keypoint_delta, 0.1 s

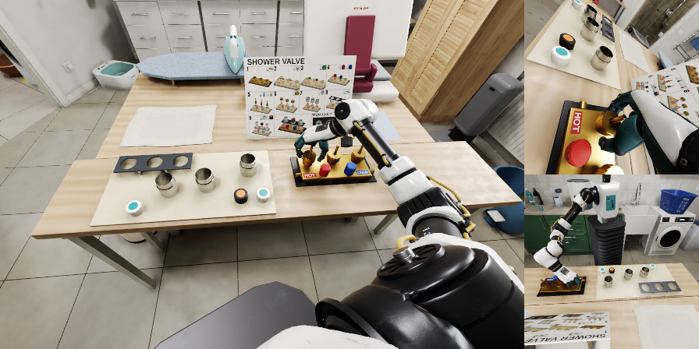R 178 568 545, 1 100 0, -94 0 35, 51, tips 15 14 124, 23 80 125, 6 80 125, -10 41 66, -22 39 59. Base. Camera 630, 1 78 63, 100 -2 0

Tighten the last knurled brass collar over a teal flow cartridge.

R499499500494500528504500473t500504500i500495500m500495500r500500499l500500500 B500500500
